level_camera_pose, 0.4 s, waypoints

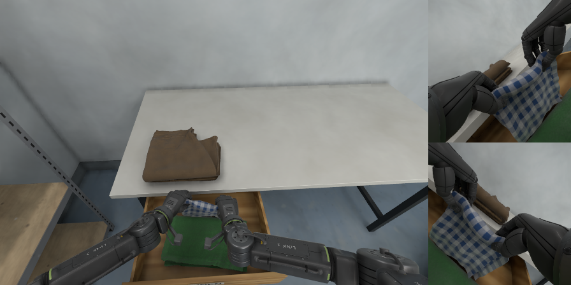R 18 643 312, -16 89 43, -9 -45 89, 1, tips 15 33 104, 19 47 106, 4 46 105, -10 41 102, -23 42 92. L -93 643 325, 27 89 38, -31 45 -84, 1, tips 14 -36 103, 17 -50 105, 3 -48 105, -11 -45 103, -23 -45 92. Base. Head 0 46. Camera 1453, 0 72 70, 100 0 0
R504661328484589543491455589001t500500500i500500500m500500500r500500500l500500500 L477661331527589538469545416001t500500500i500500500m500500500r500500500l500500500 B500500500 E500500

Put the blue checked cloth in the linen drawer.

R507676306489597523489475596000t501520491i498488495m500494497r500499499 L479676310518596520463525411000t501484493i501512496m500504498r501501499
